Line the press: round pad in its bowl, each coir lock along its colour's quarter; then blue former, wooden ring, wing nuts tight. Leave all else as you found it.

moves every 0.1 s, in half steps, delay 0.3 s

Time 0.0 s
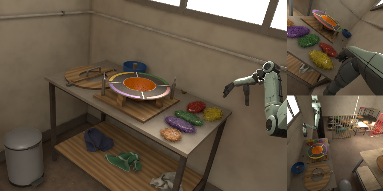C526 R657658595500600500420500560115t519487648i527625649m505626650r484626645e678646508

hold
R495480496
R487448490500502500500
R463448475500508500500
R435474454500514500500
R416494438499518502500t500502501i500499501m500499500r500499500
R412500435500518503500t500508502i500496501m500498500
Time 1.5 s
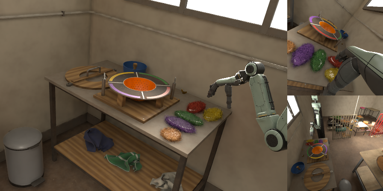C526 R620649565499600501440498580115t519488648i527623650m505624650r484625645e670650488

R450500433499514502500
R453502433499514502500
R456500432499512502500
R457500431499512502500
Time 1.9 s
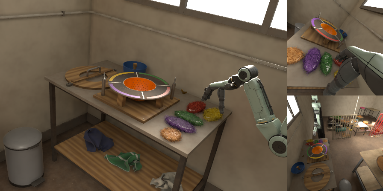C526 R607649550498600502450498587115t519488648i527623650m505624650r484625645e672651481

R458500429499514502500
R459502427500514500500
R462502427500514500500
R463500423500512503500
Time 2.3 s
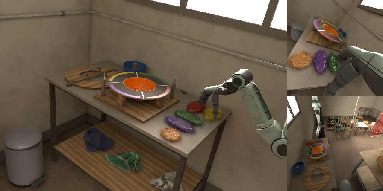C526 R597649535497600502460497591115t519488648i527623650m505624650r484625645e672651478

R464500421499512504500
R470514433499510502500
R479532455497508498500
R488530476497506498500
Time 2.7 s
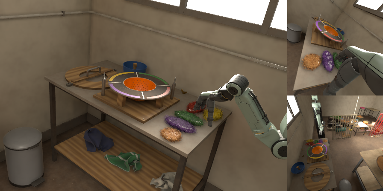C526 R589649518496600504470495595115t519488648i527623650m505624650r484625645e668651478

R495514494
hold
hold
R500500500
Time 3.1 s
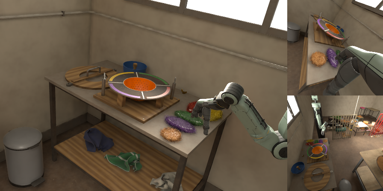C526 R585654509497600504476495597115t519488648i527623650m505624650r484625645e666650477

B504500500
B515500500
B528500500
R495504504498500499500 B540500500
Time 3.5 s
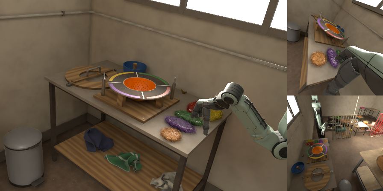C526 R585654510497600504476496597115t519488648i527623650m505624650r484625645e667650477

B547500500
B549500500
B546500500
B539500500
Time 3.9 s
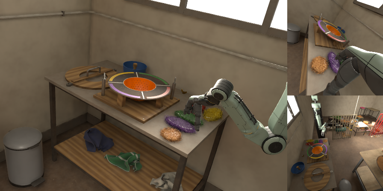C526 R574654518497600503476496597115t519488648i527623650m505624650r484625645e658650483

B528500500
B515500500
hold
hold
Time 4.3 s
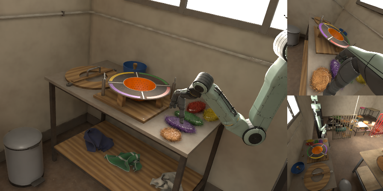C526 R558655529497600503476497597115t519488648i527623650m505624650r484625645e641650496

hold
hold
hold
hold
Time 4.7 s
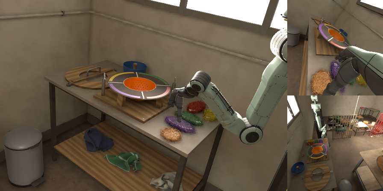C526 R557654530497600503476496597115t519488648i527623650m505624650r484625645e638650498

hold
R501478498504498505500
R501466498505496506500
R500510500500500500500
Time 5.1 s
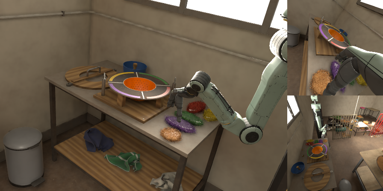C526 R557655531497600503476496597115t519488648i527623650m505624650r484625645e638650498

R497564500493506492500
R497586500494506491500
R499584502
R501570498498502499500
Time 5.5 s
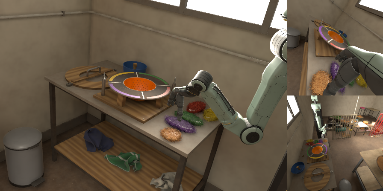C526 R557655530496600504475495597115t519488648i527623650m505624650r484625645e639650498

R501552498
R500528500
R500508500500500500500
R500500500
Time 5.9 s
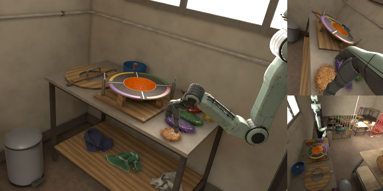C526 R557672530500600501478499598115t519488648i527623650m505624650r484625645e645651498

hold
R500504500
R502526501
R503548502
R503552502
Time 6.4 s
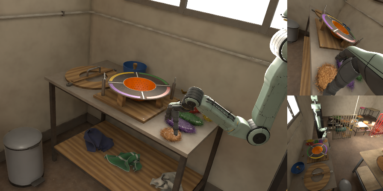C526 R556674530500600501478498598115t519488648i527623650m505624650r484625645e647651497

R502544501t500501500i500499500m500498500r500498500
R502532501t500504501i500497500m500495500r500495500
R500522500t500504501
R500510500t500506501i500502499m500499500
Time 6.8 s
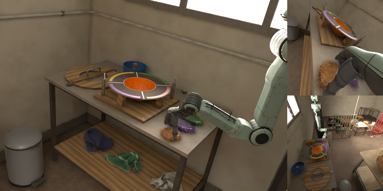C526 R557682531500600501478499598115t519488648i527623650m505624650r484625645e650651497

Rt500510502i500502500m500500501
Rt500515502i500499500m500498501
Rr500497500
hold
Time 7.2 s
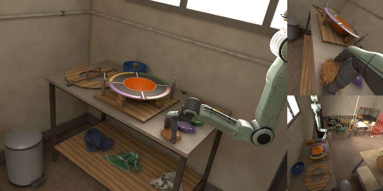C526 R557687531499600502478498598107t519492649i527615652m505621650r484620645e652651497

Rt501509501i500499500m500497500r500497500
Ri500499500r500498500
hold
Rt501508501i500499500m500498500r500498500
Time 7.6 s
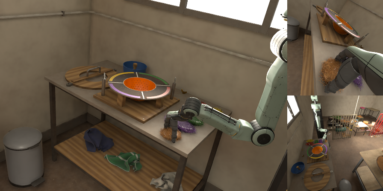C526 R557687531499600501478499598098t519500650i527614652m505620650r484618645e652651497

Ri500499500m500498500
Rt500510501i500497500m500497500
Rt501511500i500497500m500497500
Rt501511500i500497500m500497500
Rt501511500i500498500m500497500r500499500
Rt501511500i500497500m500496500r500497500
Rt500511500i500496500r500496500
Rt500511500m500497500r500496500
Rt501513499i500495499m500496500r500497500
Rt501514499i500494499m500495500r500497500
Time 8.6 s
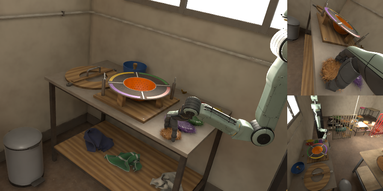C526 R557687530499600500478500598083t520508650i527608652m505613650r484613645e651651497

Rt501515499i500493499m500495500r500496500
Rt501516498i500491499m500492499r500494500
Rt501517497i500490499m500491499r500491500
Rt501515497i500491499m500490499r500490500
Rt500508499i500493499m500491500r500489500
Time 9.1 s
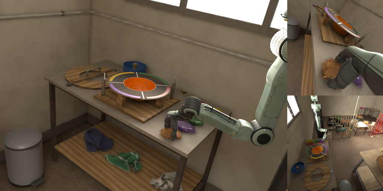C526 R557687530499600500478500598068t520517649i527600651m505607650r484608645e651651497

Rt499500500m500493500r500490500
R501500498t499498501r500492500
R498472503t499495501i501500500r500497500
R494438511t499490502i501503501m500501501r500502500
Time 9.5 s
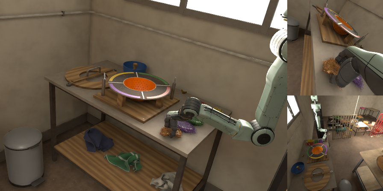C526 R557687531499600501478498598043t521532647i527592650m505595649r484595645e652651497

R482422534t500488501i500505501m500502501r500505500
R470424557t500490501
R462428571i500503500
R460432575
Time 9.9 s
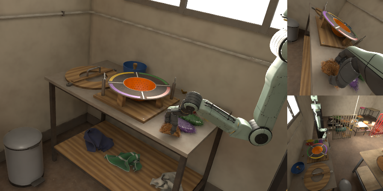C526 R556678533499600501478499598048t519525648i527591650m505594650r484592645e649651497

R460432575
R461434576
R459442579
R455450584
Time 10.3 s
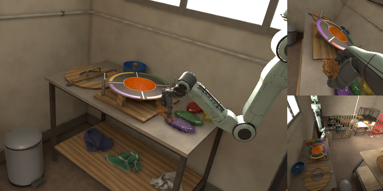C526 R548662548500600501478499598059t520517649i527595650m505595650r484595645e633650501

R455460588
R453468590
R452474591
R452476591
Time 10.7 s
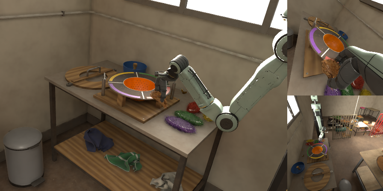C526 R538650567500600501478499597059t520517649i527595650m505595650r484595645e615645510

R451476593
R449476592
R449478592
R451478593
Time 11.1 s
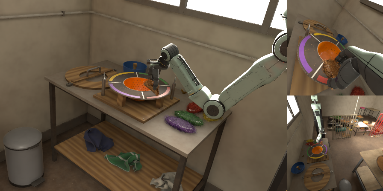C526 R528644587500600501478500598059t520517649i527595650m505595650r484595645e602637522

R451478593
R452480589
R463500567
R476524539
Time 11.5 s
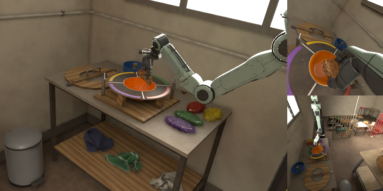C526 R517639608501600501478500598059t520517649i527595650m505595650r484595645e591625535

R488524516
R495510504
hold
hold
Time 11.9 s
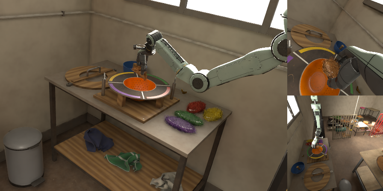C526 R511640621500600501478500598059t520517649i527595650m505595650r484595645e585615544

hold
hold
hold
R500502497
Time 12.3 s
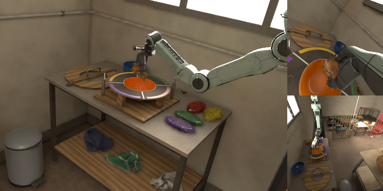C526 R510641622500600501478499598059t520517649i527595650m505595650r484595645e586615544

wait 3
R500504500
R500516500e499514502
R500532500e499532502
R500544500e500542500
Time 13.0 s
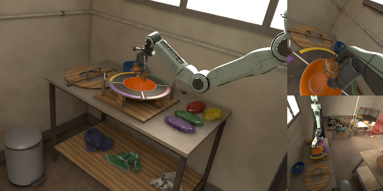C526 R510641621500600502478498598059t520517649i527595650m505595650r484595645e586616544

R500546500e500542500
R500542500e500540500
R500532500e498536503
R500514500e496522502
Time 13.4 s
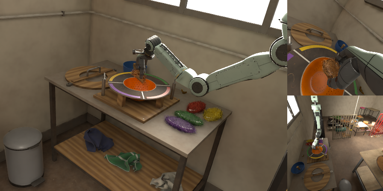C526 R510647621500600501478499598059t520517649i527595650m505595650r484595645e586622544

hold
hold
hold
hold
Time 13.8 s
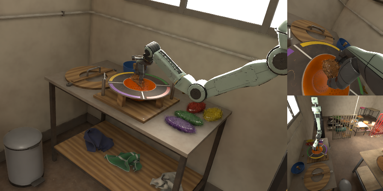C526 R510655621500600501478499598059t520517649i527595650m505595650r484595645e586629544

R500524500
R498544499
R498552499
R498552499
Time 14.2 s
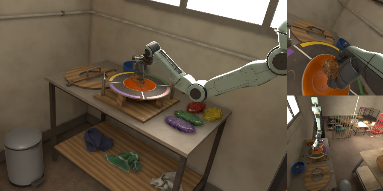C526 R510654621500600501478498598059t520517649i527595650m505595650r484595645e586629544

R500558497
R500564497
R500558500
R500548500
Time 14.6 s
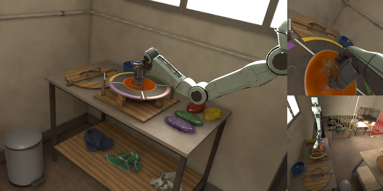C526 R510665621500600501478499598059t520517649i527595650m505595650r484595645e587632542

R502536501
R502524501t500499500i500501500m500501500r500502500
R500510500t500495500i500504500m500505500r500505500
Rt500491500i500508500m500508500r500508500
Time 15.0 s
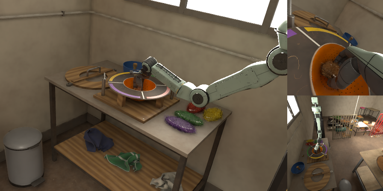C526 R510677621500600501478499598059t520517649i527595650m505595650r484595645e589634541

Rt500490500i500508500m500508500r500508500
Rt500495500i500505500
hold
Rt500499500i500502500m500502500r500502500
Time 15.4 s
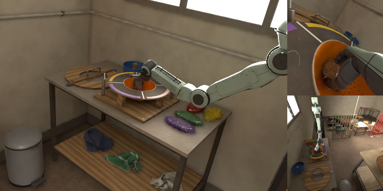C526 R510681621500600501478499598068t519513649i527599650m505599650r484600645e590635541

R500498500t500497500i500504500m500504500r500504500
R500494500t500499500i500503500m500502500r500502500
R500492500t500496500i500506500m500505500r500504500
R500494500t500498500i500504500m500502500
R500494500t500494500i500505500m500505500r500506500
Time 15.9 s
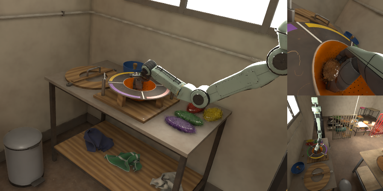C526 R510680621500600501478498598081t519506649i527605650m505606650r484607645e590635540

R500492500t500497500i500502500m500502500r500503500
R500492500t500495500i500504500m500506500r500505500
R500494500t500498500m500503500r500502500
R500494500t500495500i500505500m500506500r500505500
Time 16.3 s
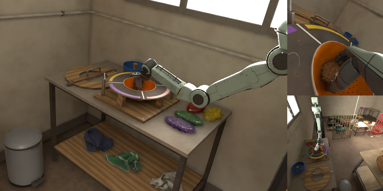C526 R510679621500600501478498598091t519501649i528611650m505610650r484612645e589635541

R500494500t500496500i500504500r500504500
R500496500r500504500
hold
hold
